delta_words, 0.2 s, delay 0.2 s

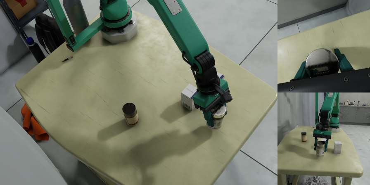R 147 875 468, 22 92 -32, -74 -6 -67, 54. Camera 1652, -10 83 55, 99 12 0

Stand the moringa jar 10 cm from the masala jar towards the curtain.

R left 13 up 47 near 3 cw 1 close 18
